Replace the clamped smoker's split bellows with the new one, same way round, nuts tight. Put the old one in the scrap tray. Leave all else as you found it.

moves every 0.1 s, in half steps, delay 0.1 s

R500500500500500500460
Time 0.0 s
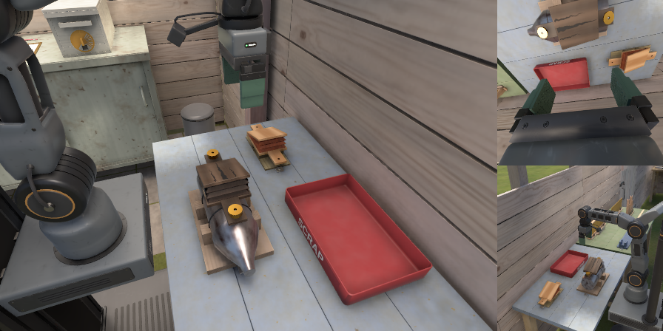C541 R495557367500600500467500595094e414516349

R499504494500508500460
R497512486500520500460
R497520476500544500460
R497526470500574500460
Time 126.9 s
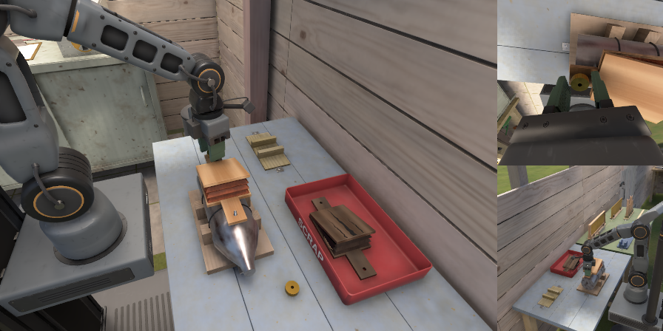C541 R476605384500600500560500420033e409516349

hold
hold
R500500500500470500500
R500500500500436500500
R500500500500412500500
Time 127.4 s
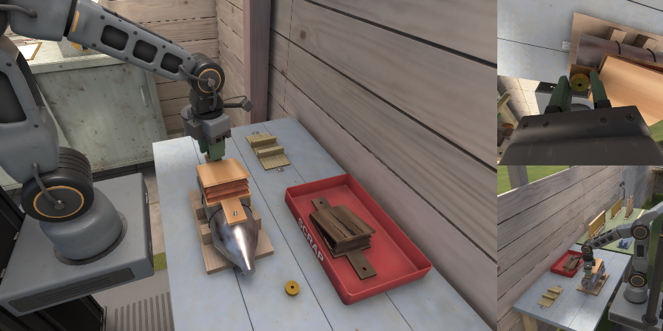C541 R476605384500600500576500435033e409516349

R500500500500396500500
R500500500500388500500
R500500500500388500500
R500500500500388500500
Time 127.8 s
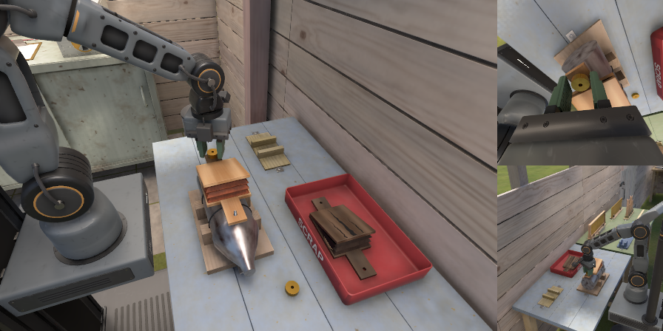C541 R476605384500600500600500509033e409516349

R500500500500388500500
R500500500500388500500
R500500500500388500500
R500498500500390500500
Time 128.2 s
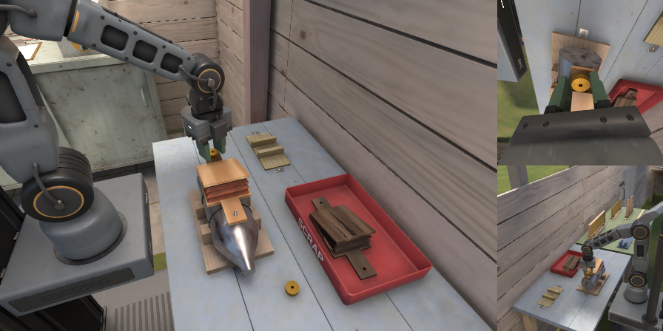C541 R476605384500600500568500574033e409516349

R500498500500390500500
R502500500500388500500
R502500500500388500500
R500500500500386500500
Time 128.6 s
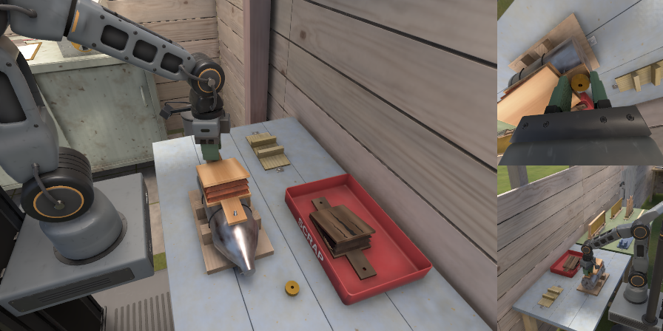C541 R476605384500600500492500600033e409516349

R498500500500388500500
R500500500498388500500
R500500500498388500500
R500500500500388500500
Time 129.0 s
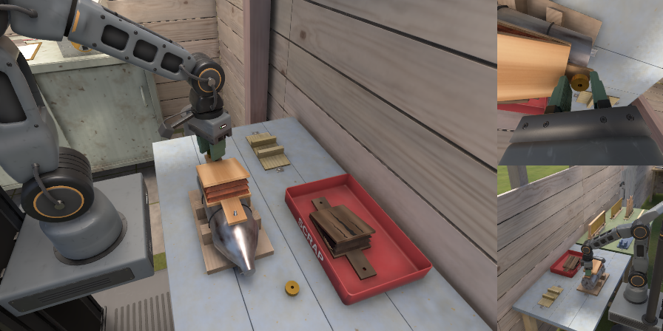C541 R476605384500600500420500561033e409516349

R500500500500388500500
R500500500500386500500
R500500500500388500500
R500498498500388500500
